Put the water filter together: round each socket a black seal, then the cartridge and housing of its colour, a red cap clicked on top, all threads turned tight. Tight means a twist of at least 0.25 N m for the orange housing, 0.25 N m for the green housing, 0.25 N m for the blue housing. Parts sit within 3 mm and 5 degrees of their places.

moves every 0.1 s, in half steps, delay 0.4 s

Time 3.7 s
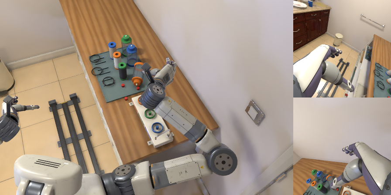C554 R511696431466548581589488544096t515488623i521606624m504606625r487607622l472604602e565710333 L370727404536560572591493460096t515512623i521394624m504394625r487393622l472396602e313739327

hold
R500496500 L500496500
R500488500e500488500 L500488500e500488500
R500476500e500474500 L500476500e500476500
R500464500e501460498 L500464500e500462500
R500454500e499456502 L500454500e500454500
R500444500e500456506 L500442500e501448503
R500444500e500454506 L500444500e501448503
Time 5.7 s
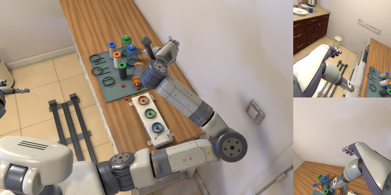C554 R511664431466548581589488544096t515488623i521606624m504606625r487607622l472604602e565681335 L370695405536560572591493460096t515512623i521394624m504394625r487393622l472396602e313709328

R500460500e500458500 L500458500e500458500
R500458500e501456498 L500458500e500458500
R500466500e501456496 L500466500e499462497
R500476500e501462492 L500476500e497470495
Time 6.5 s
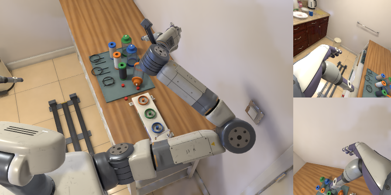C554 R511650431466548581589488544096t515488623i521606624m504606625r487607622l472604602e565664334 L370681405536560572591493460096t515512623i521394624m504394625r487393622l472396602e313693327

hold
hold
B501500499
B502500494
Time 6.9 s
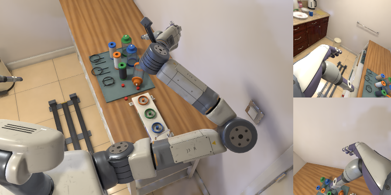C554 R511650431466548581589488544096t515488623i521606624m504606625r487607622l472604602e565663333 L370681405536560572591493460096t515512623i521394624m504394625r487393622l472396602e313693327

B504500487
B507500480
B510500473
B513501467
B516501461
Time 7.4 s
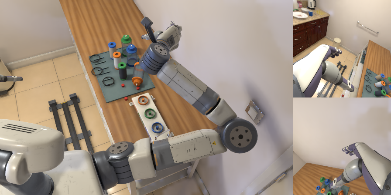C554 R513650430467548581589488543096t515488623i521606624m504606625r487607622l472604602e565663332 L371681406537560571591493459096t515512623i521394624m504394625r487393622l472396602e313693330

B519501455
B521502448
B524504443
B526505438
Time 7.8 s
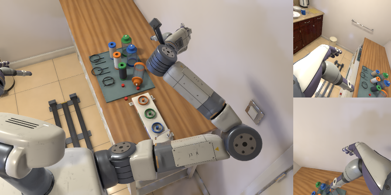C554 R525650427475548584593488534096t515488623i521606624m504606625r487607622l472604602e567663324 L382681417544560567586493450096t515512623i521394624m504394625r487393622l472396602e316693347

B529507434
B531509429
B533511426
B534514423
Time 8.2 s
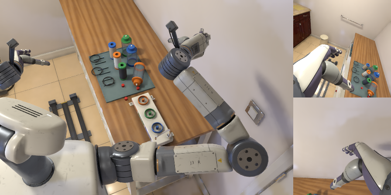C554 R543650419489548587598488518096t515488623i521606624m504606625r487607622l472604602e568663311 L400681433554560559577493436096t515512623i521394624m504394625r487393622l472396602e324693375

B535517421
B536519418
B537522415
B535525414
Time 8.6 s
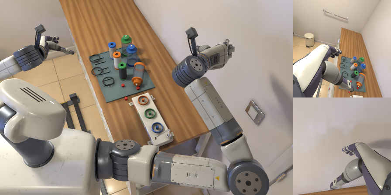C554 R560650408506548588599488499096t515488623i521606624m504606625r487607622l472604602e562663295 L422681449564560547563493423096t515512623i521394624m504394625r487393622l472396602e338693410

B533528414
B532530414
B530531416
B527532416
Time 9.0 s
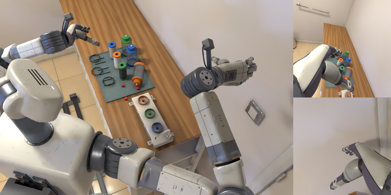C554 R574650388527548583596489475096t515488623i521606624m504606625r487607622l472604602e547663278 L450681462574560530542493410096t515512623i521394624m504394625r487393622l472396602e359693445

B524533417
B521533419
B517532423
B515531425
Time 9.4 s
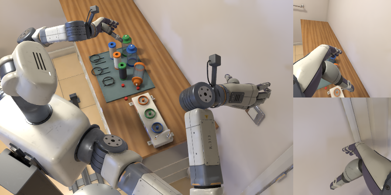C554 R577650362550548572585488449096t515488623i521606624m504606625r487607622l472604602e524663264 L479681467580560508515493401096t515512623i521394624m504394625r487393622l472396602e384693474

B512529430
B509528433
B507526437
B506523444
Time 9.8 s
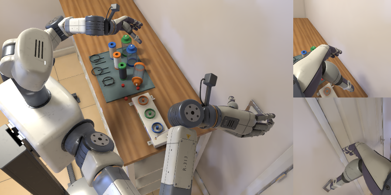C554 R572650340564548560573488432096t515488623i521606624m504606625r487607622l472604602e496663255 L498681464580560491494493400096t515512623i521394624m504394625r487393622l472396602e409693491

B504520450
B502517455
B502514460
B501512466
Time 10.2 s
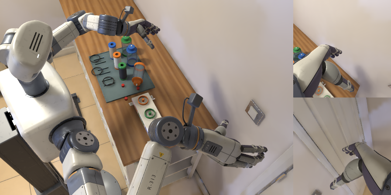C554 R560650319574548547558488419096t515488623i521606624m504606625r487607622l472604602e470663251 L512681455576560476475493403096t515512623i521394624m504394625r487393622l472396602e429693499

B500510474
B500508480
B500505487
hold
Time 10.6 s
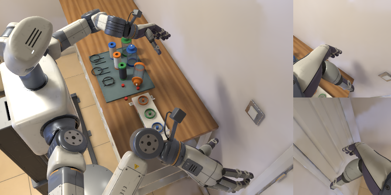C554 R549650304580548536546488412096t515488623i521606624m504606625r487607622l472604602e453663249 L520681445572560465462493408096t515512623i521394624m504394625r487393622l472396602e442693501

hold
hold
hold
hold
